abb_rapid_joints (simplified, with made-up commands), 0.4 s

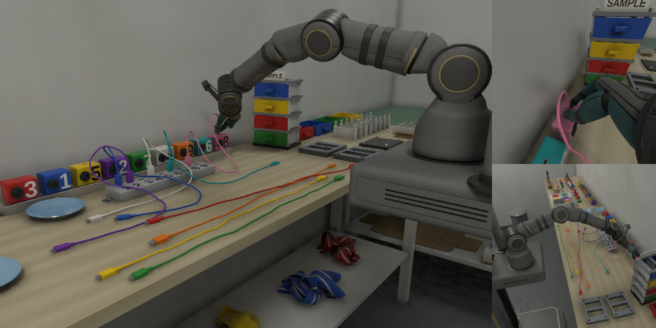R joints -16 68 -23 56 139 -36 -31, 724 -57 83, 67 2 -74, -3 -100 -5, 2, tips 12 28 105, 13 48 106, 6 38 53. Torso joints 537. Base. Camera -166 884 326, 62 -74 -26, -77 -64 0
MoveAbsJ [-16.5,68.1,-23.0,56.2,139.4,-35.9,-30.9], v10, fine, tool0;
g_MoveTo 2.2;
Set_thumb [12.2,27.9,105.0];
Set_index [13.2,47.5,106.0];
Set_middle [5.7,37.7,52.7];
Set_torso [537.3];
Set_base [0.0,0.0,0.0];

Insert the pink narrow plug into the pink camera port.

MoveAbsJ [-16.1,69.1,-22.7,55.1,139.2,-36.0,-31.5], v20, fine, tool0;
g_MoveTo 0.0;
Set_thumb [14.1,48.2,97.6];
Set_index [17.2,27.5,97.1];
Set_middle [5.6,37.7,52.6];
Set_base [-0.1,-0.1,0.0];
